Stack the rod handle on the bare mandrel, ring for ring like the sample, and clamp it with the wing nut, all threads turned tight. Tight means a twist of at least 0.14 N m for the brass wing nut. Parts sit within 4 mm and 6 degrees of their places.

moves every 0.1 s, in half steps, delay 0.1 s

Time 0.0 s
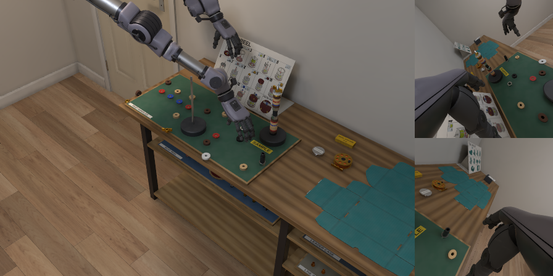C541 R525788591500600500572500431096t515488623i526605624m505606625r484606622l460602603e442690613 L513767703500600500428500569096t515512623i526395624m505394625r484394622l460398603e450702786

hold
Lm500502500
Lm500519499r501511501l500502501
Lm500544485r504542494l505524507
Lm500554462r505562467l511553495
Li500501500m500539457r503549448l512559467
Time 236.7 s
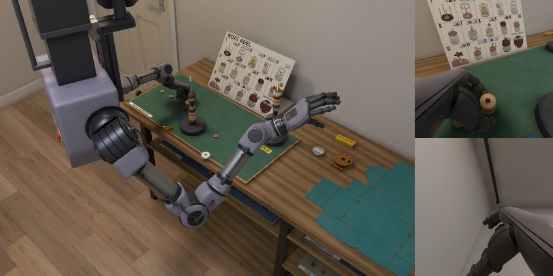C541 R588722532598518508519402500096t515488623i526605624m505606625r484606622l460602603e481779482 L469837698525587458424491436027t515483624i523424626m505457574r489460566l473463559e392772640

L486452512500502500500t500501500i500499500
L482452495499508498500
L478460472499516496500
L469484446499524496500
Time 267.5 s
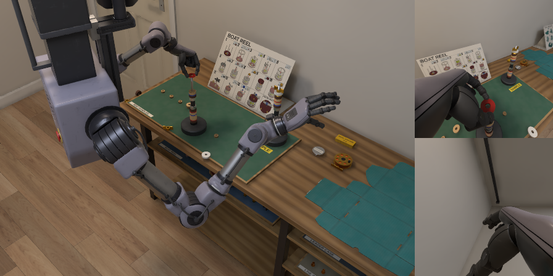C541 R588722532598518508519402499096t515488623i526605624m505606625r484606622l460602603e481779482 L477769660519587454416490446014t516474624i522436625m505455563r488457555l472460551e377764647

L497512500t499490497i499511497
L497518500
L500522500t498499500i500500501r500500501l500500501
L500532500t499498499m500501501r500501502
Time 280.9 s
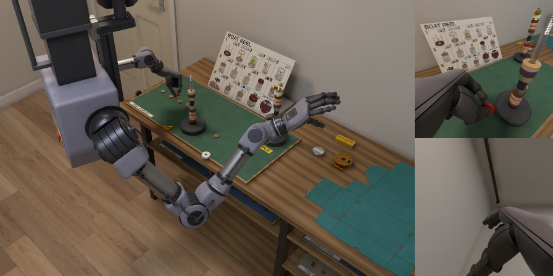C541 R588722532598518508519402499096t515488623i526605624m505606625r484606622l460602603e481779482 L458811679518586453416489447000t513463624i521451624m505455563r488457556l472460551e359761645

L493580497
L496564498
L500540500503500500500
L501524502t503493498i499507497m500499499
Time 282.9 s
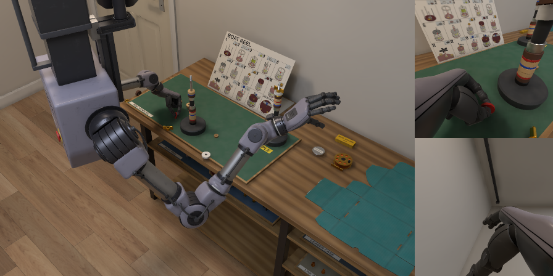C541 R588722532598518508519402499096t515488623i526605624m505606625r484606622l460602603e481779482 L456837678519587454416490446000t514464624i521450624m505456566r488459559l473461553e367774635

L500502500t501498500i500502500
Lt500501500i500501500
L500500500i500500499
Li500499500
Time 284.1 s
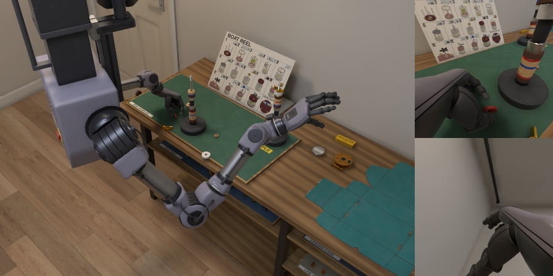C541 R588722532598518508519402499096t515488623i526605624m505606625r484606622l460602603e481779482 L456837678519587454416490446019t515478624i522431625m505456572r489460564l473462558e367774635

Lt500505500m500500501l500500501
Li500497500
hold
hold
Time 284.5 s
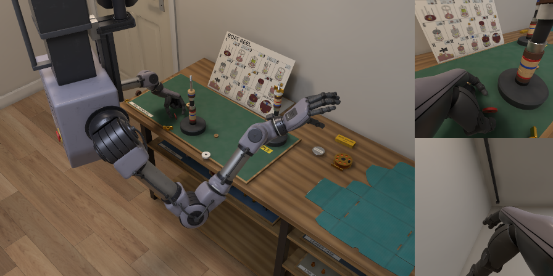C541 R588722532598518508519402499096t515488623i526605624m505606625r484606622l460602603e481779482 L456837678519587454416490446030t515485624i523422625m505456574r489460566l473462559e367774635

hold
hold
L492502496
L482500491
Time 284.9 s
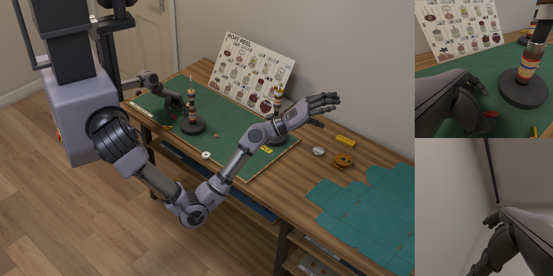C541 R588722532598518508519402499096t515488623i526605624m505606625r484606622l460602603e481779482 L456837678519587454416490446030t515485624i523422626m505456574r489460566l473462559e367774635

L469494495
L467488501
L474486508500508500500
L484486511500516500500t500499500i500501500
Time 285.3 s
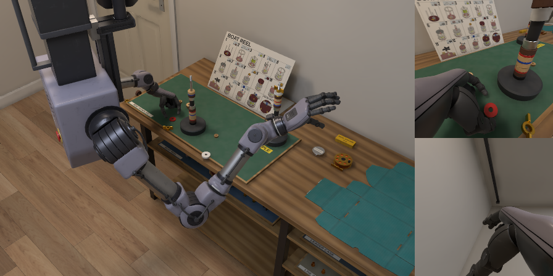C541 R588722532598518508519402500096t515488623i526605624m505606625r484606622l460602603e481779482 L450835678518587454416490447030t515485624i523422626m505456574r489460566l473462559e361771636

L493486515500524500500
L499486516500530500500i500501500
L501488516500532497500
L503490515501530494500
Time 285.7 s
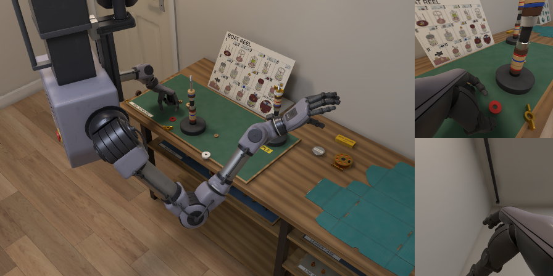C541 R588722532598518508519402499096t515488623i526605624m505606625r484606622l460602603e481779482 L448833681510587452407490464029t515484624i523423626m505456574r489460566l473462559e363768641

L502492510501526494500
L503494508499520496500
L501496504499512498500
L501498502499508498500
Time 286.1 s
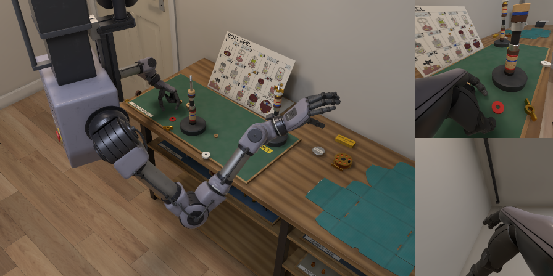C541 R588722532598518508519402499096t515488623i526605624m505606625r484606622l460602603e481779482 L449831683505587451402494479029t515484624i523423626m505456574r489460566l473462559e371767644

hold
L501500502
hold
hold
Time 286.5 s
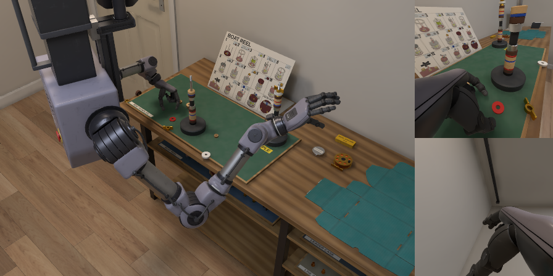C541 R588722532598518508519402499096t515488623i526605624m505606625r484606622l460602603e481779482 L449831683504587450402495483029t515484624i523423626m505456574r489460566l473462559e373767644

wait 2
L501500494
L505504487
L510510476503500500500
L515518470
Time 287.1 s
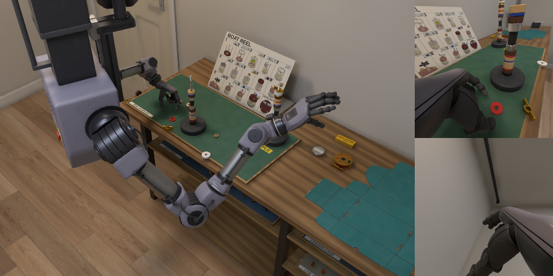C541 R588722532598518508519402499096t515488623i526605624m505606625r484606622l460602603e481779482 L449832681504587451402494483029t515484624i523423626m505456574r489460566l473462559e373767644

L513526474500500500500
L511530480
L506528491
L502524496t500498500i500502500
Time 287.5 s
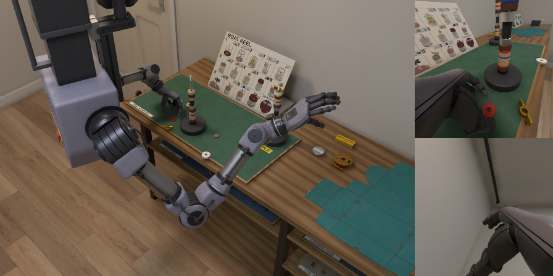C541 R588722532598518508519402499096t515488623i526605624m505606625r484606622l460602603e481779482 L452837676504587451402494483029t515484624i523423626m505456574r489460566l473462559e374771640

L499516498
L500510500t501494499i500506499m500500499r500500499
Lt500498500i500502500m500500501r500500501
Lt499495500i500504500m500500501r500501500
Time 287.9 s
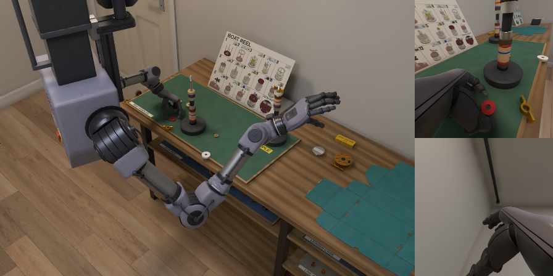C541 R588722532598518508519402499096t515488623i526605624m505606625r484606622l460602603e481779482 L452840676504587451402494483026t516483624i523427625m505456573r489460565l473462559e376772639

Lt499490499i499508499m500500498r500500498l500500498
Lt500484497i499513497r500500497
Lt499483497i499512497m500500497r500500497l500500497
Lt499486497i499508498m500500497r500500497
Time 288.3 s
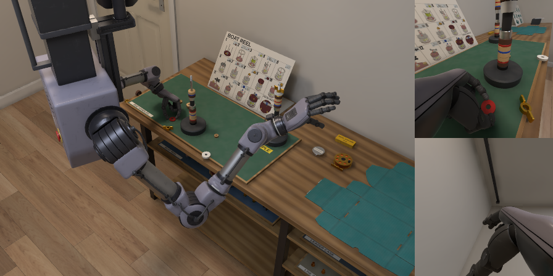C541 R588722532598518508519402499096t515488623i526605624m505606625r484606622l460602603e481779482 L452840676503587451402494483017t517478624i522435624m505456572r489460564l473462558e376772639

Lt499494499i500502500m500500497r500500497l500500498
Lt499496500i500502500m500500497r500500497l500500498
Lt499495499i500503499m500500497r500499497l500500498
L499502498t499494499i500504499m500500497l500499498
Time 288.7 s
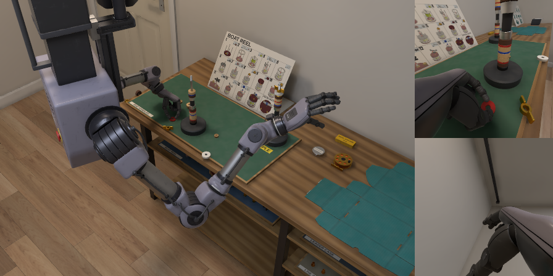C541 R588722532598518508519402499096t515488623i526605624m505606625r484606622l460602603e481779482 L452840676504587451402494483005t517469623i522440623m505456568r489460560l473462554e376772639

L497494500m500500497r500499498l500499498
L496482501m500500497r500499498l500499498
L498458501500498500500t500498499i500503499m500499498
L501434502t500502500i500499500m500499498r500499499l500499499
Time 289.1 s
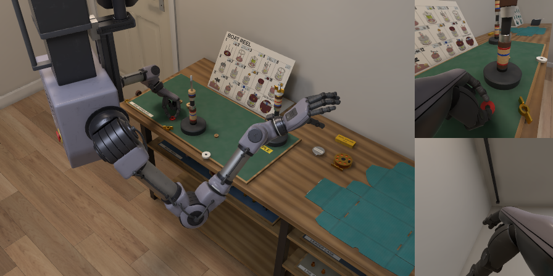C541 R588722532598518508519402500096t515488623i526605624m505606625r484606622l460602603e481779482 L452837676504587451402494482004t515467623i522440624m505456564r488458557l473461552e374772640

L510414500500496503500t500503501i500498501m500499500
L519402499500492503500t500501500i500499500
L526398499500488503500t500495499i499505499m500499500
L528400498497488502500t499502502i500496502m500501511r500503510l501502508
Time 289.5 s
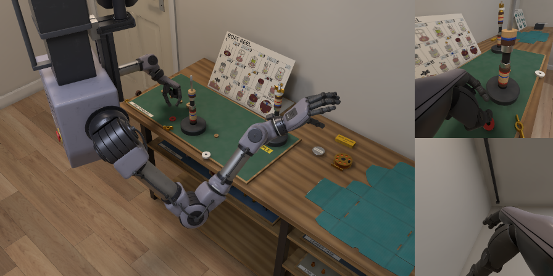C541 R588722532598518508519402499096t515488623i526605624m505606625r484606622l460602603e481779482 L454821676504587452403493479008t515470623i522438624m505455564r488457556l472460551e366765644

L531400495497486502500t500500502i500498502
L531400495498484501500t500499502i500500502m500501508
L531400493500484500500t500495500i499504500
L526416492500486500500t500494500i499506500
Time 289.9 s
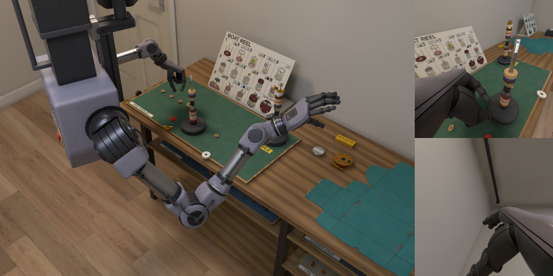C541 R588722532598518508519402499096t515488623i526605624m505606625r484606622l460602603e481779482 L461796675509587452406491467005t515468625i522439626m505456574r489460566l473462559e363757650

L514458495t500494500i499506500
Lt500495500i499506500
Lt500495500i499506500
L500502500500500500500t500502500i500498500
